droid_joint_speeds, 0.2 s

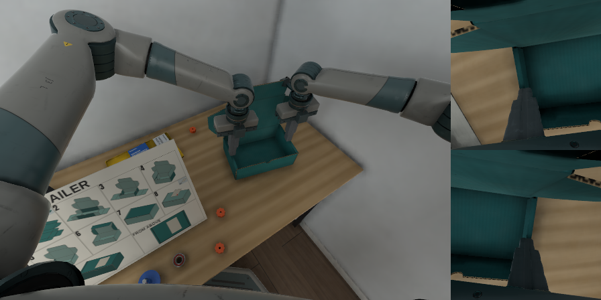R joints 81 32 -96 90 79 -81 38, 652 -188 889, 3 -5 -100, 37 -93 6, 0. L joints 93 13 -115 96 91 -68 104, 566 21 889, -2 5 -100, 37 -93 -5, 0. Torso joints 765. Base. Head 5 53. Camera 128 6 1482, 60 5 -80, 9 -100 0

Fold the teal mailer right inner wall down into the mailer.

[-0.03, 0.19, -0.02, 0.53, -0.09, -0.09, 0.78, 1.00, 0.06, 0.04, -0.08, 0.24, -0.07, 0.07, -0.21, 1.00, 0.006, 0.000, 0.000, 0.00, 0.00, 0.00]
